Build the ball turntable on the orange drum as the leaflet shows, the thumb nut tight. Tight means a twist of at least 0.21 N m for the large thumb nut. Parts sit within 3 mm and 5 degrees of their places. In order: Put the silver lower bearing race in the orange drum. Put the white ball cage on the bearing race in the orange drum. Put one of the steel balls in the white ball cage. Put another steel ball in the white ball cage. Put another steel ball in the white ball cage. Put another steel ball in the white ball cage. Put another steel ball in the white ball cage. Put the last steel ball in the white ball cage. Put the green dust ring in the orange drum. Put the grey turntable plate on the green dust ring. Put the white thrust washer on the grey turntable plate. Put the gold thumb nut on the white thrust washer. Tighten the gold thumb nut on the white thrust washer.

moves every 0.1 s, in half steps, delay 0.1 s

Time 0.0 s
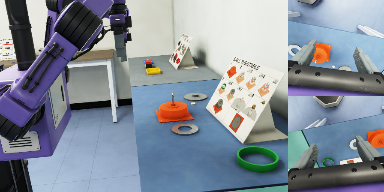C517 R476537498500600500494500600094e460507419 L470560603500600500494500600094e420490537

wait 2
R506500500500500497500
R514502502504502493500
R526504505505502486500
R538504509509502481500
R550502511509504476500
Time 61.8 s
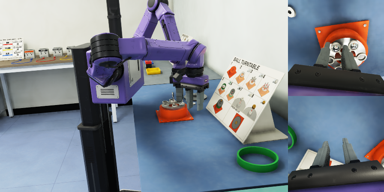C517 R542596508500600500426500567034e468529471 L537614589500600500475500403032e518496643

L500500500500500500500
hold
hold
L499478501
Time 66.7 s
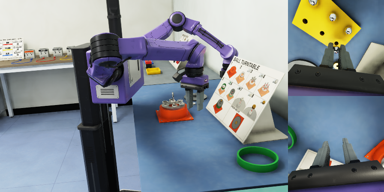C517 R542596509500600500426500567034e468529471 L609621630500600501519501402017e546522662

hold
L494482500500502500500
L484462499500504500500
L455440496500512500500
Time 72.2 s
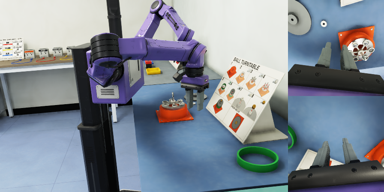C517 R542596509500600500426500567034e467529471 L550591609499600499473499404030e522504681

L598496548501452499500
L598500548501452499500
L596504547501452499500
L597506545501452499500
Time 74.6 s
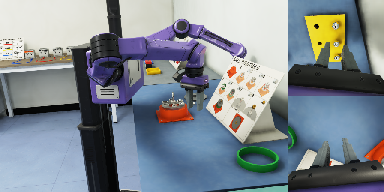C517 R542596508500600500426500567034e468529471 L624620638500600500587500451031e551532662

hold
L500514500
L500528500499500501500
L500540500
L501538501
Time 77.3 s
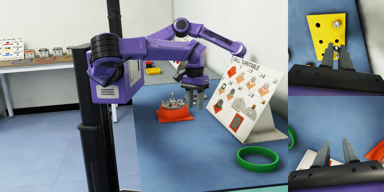C517 R542596509500600500426500567034e468529471 L623617638500600500586500450017e550530663

L392434475500530500500
L378442469500538500500
L372454464500542503500
L370460460500544503500
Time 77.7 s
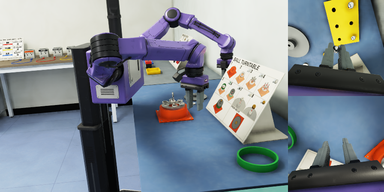C517 R542596509500600500426500567034e468529471 L605606633501600500576499435017e540516670

L369466455500544503500
L370470451501544501500
L370474448501542501500
L370476448501542501500
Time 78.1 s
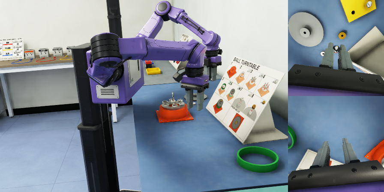C517 R542596509500600500426500567034e468529471 L583600625501600500557499417017e529506675

L371480444500542503500
L371482441500544503500
L372486437500544503500e473484499
L374490435500544503500e493498504
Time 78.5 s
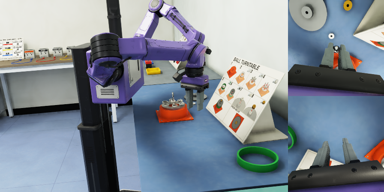C517 R542596509500600500426500567034e468529471 L561597615501600500534500406017e520501676

L375494434499544501500e516512504
L378498431499542501500e522508488
L381506428499542501500e519498460
L382514424499542501500
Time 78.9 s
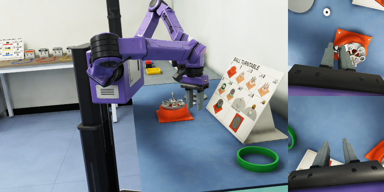C517 R542596509500600500426500567034e468529471 L539596604501600500509500400017e520500676

L388530424499538501500
L399544429499532501500
L429554450499520501500
L458552469499512501500
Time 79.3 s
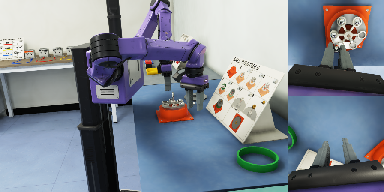C517 R542596508500600500426500567034e468529471 L521601591501600501487501401017e522498662

L483536486
L494516494499502501500
hold
L500500500
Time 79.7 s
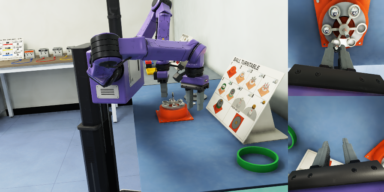C517 R542596508500600500426500567034e468529471 L517607588501600500483500401017e523498653

hold
L500502500
L501514501
L501530501
L501538501
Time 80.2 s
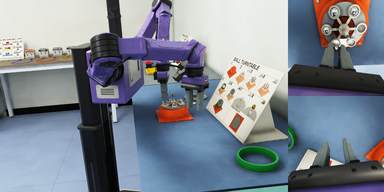C517 R542596508500600500426500567034e468529471 L518607588500600500483500401017e524499653

L500536500
L499522499
L500510500500500500515
L500502500500500500509
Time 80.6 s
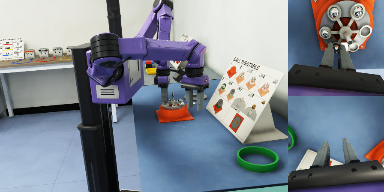C517 R542596508500600500426500567034e468529471 L518613588500600500483500401017e525500648

hold
hold
hold
hold
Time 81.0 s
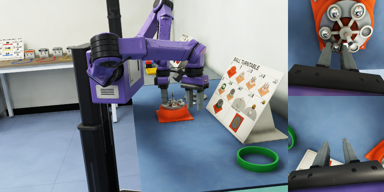C517 R542596509500600500426500567034e468529471 L518614588500600500483500401026e525500648

hold
L500480500
L503456503
L517428511500496500500
L537416522500490500500
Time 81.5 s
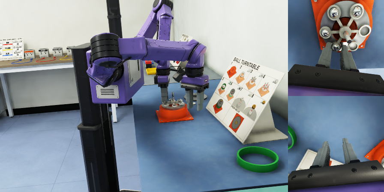C517 R542596508500600500426500567034e468529471 L518611588500600500483500401026e524499650

L568424539500480500500
L592442551501470501500
L609466562501462501500
L616480563501458501500
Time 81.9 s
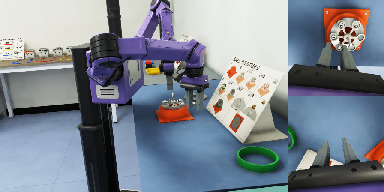C517 R541596509500600500426500567034e468529471 L527598594500600500493500400026e522499665

L619490566500456500500
L619496566501456499504
L618502568501456499500
L618506568501456499500
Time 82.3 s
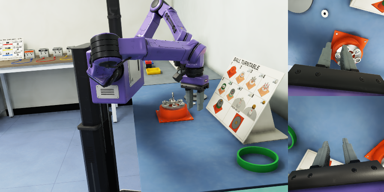C517 R542596508500600500426500567034e467529471 L547595605499600499519499402030e522502676

L619510566501454499500
L619512566501454499500e524522512
L619516566501454499500e528524505
L619518566501456499500e533528501
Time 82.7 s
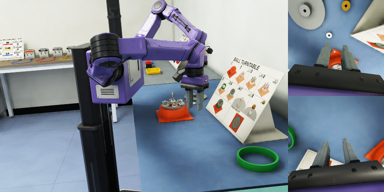C517 R542596509500600500426500567034e467529471 L568596616499600499544499410030e525505679

L619520566501456499500e534528493
L619522566501456499504e538530489
L618524568501456499500e542534485
L618528565501454499500e546538480
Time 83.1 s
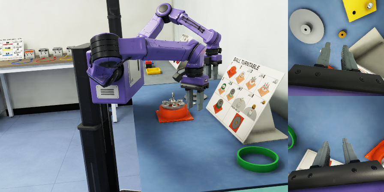C517 R542596509500600500426500567034e467529471 L588599628499600499566500425033e531510679

L618532565501454499500e549546477
L616536563501456499500
L612542562501458499500
L606550559501460499503
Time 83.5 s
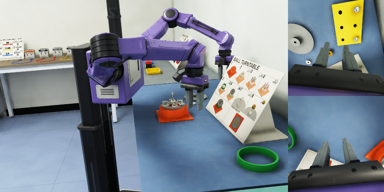C517 R542596509500600500426500567034e467529471 L608604639499600499584501445034e540518676

L592558551501466499500
L575562540501476496495
L550560526501486496500
L529554513
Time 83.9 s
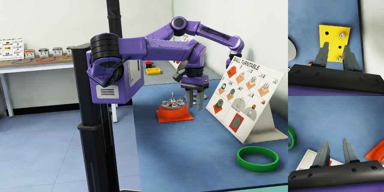C517 R542596509500600500426500567034e467529471 L624613648499600499593501464031e549530670

L511536505
hold
hold
L500502500
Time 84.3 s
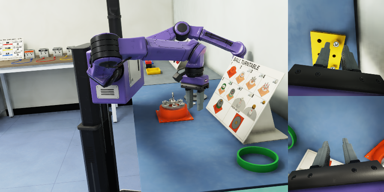C517 R542596509500600500426500567034e467529471 L628620650500600500594500466031e551536669

hold
hold
hold
L500514500500498500500
L497528500
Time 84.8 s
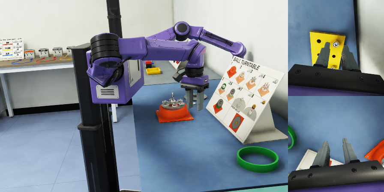C517 R542596509500600500426500567034e468529471 L628621650500600500594500466031e551536669

L499538501
L500536500
L500524500
hold
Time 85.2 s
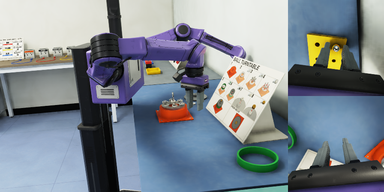C517 R542596509500600500426500567034e468529471 L628627650500600500594500467031e552538668

L500500500500500500500
hold
L500500500500500500469
hold
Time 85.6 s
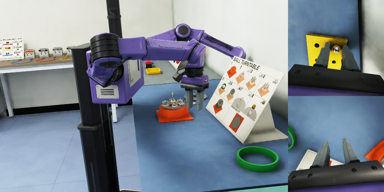C517 R542596509500600500426500567034e468529471 L628627650500600500594500467031e553539668

L500500500
hold
L500498500
L500486500
L500474500
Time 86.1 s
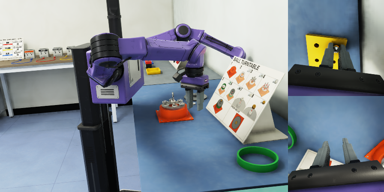C517 R542596509500600500426500567034e468529471 L628627650500600500594500467017e553539668

L500464500
L500466500
L500476500
L500488500
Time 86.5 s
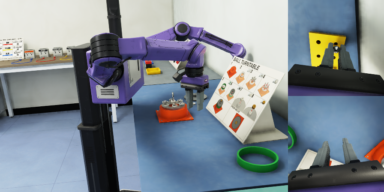C517 R542596509500600500426500567034e468529471 L628622650500600500594500467017e552536668

hold
hold
L493482496
L484462491500502500500
L466442481500506500500
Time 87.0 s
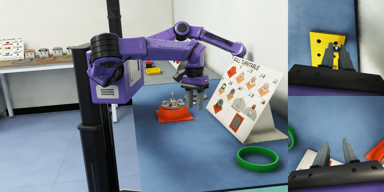C517 R542596509500600500426500567034e468529471 L628621650500600500594500467017e551535669

L445436470500512503500
L422434457500522503500
L405438446500530503500e448428531
L394442441499534501500
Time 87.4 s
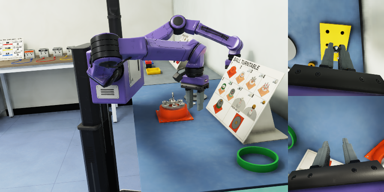C517 R542596509500600500426500567034e468529471 L620610645500600500592500461017e546525671

L389448436499536501500
L389454434499536501500
L388458432500538503500
L389462431500538503500
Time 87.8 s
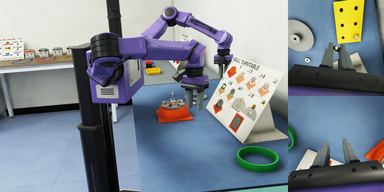C517 R542596509500600500426500567034e468529471 L601601634501600500582499443017e536513676

L386466431500538503500
L388470429500536503500
L386474428499536501500
L386476428499536501500
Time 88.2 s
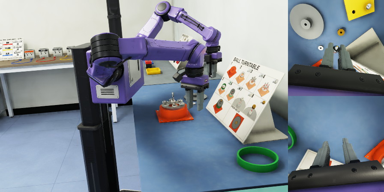C517 R542596508500600500426500567034e468529471 L582595622500600500567500426017e528506677

L386480425500538500500
L386482425501538501500
L386486425500538503500
L386492422499536501500
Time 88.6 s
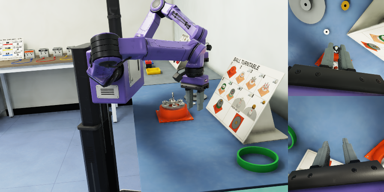C517 R542596509500600500426500567034e468529471 L563591610501600500549500413017e522501674

L386496422499536501500e492488465
L386502422499536501500e497490456
L389508422499538501500e501492446
L390520421497538503500
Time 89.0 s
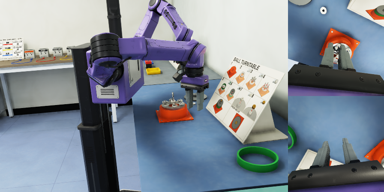C517 R542596509500600500426500567034e468529471 L543590596501600501529500404017e520498668

L393532424497536503500
L402552429497530503500
L418566439499524501500
L444568458499516501500
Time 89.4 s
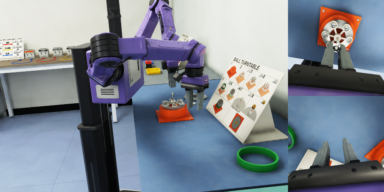C517 R542596508500600500426500567034e468529471 L525595583500600500508500400017e520497655

L468558475
L488536489
L497518497
L500504500
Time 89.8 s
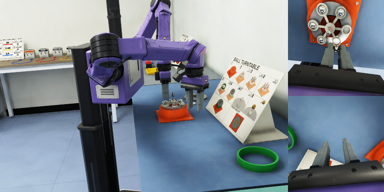C517 R542596508500600500426500567034e468529471 L518605577500600500501500400017e521498643

hold
hold
L499510499
L500522500
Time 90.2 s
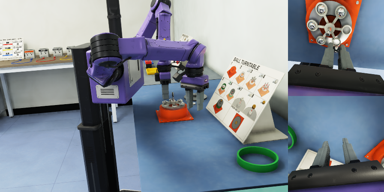C517 R542596508500600500426500567034e468529471 L518606577500600500502500400017e522498643

L500532500
L501532499
L500530500
L500524500
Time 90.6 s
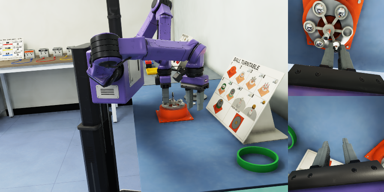C517 R542596508500600500426500567034e468529471 L518611577499600500501500400017e522500640

L500514500
L500506500501500499515
L500502500501500499509
hold
